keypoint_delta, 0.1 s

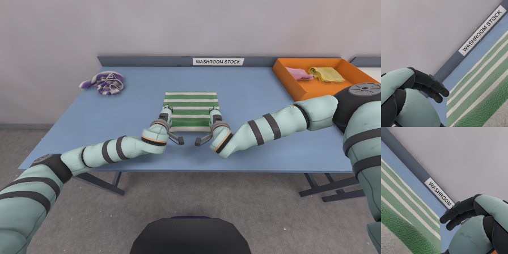R 93 426 363, 2 85 53, 2 -53 85, 52, tips 13 7 105, 18 72 106, 3 72 105. L -90 426 371, 2 85 52, -3 52 -85, 53, tips 12 -6 104, 18 -72 106, 3 -72 105. Base. Head 0 40. Camera 1279, 0 80 60, 100 0 0

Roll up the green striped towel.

R501496497500500495499503496t500500500i500500500 L501495495500500495499503496t500500500i500500500m500500500
